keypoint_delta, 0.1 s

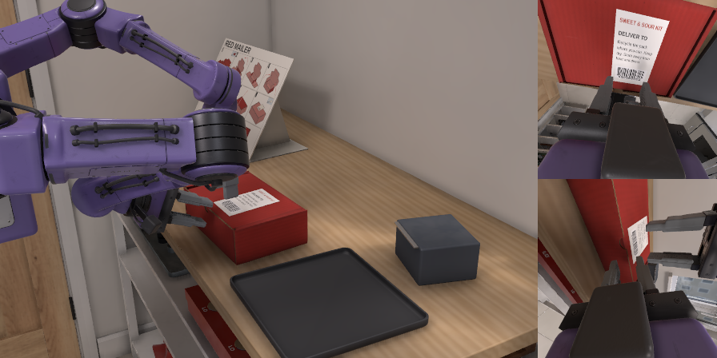R -149 512 1063, 80 43 43, 37 -90 21, 31. L -105 480 1109, 1 100 0, 47 0 -88, 49. Base. Camera 596, -1 39 92, 100 3 0

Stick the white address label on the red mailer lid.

R517460481474537483496529495 L486465526502499494496499505 B500500500
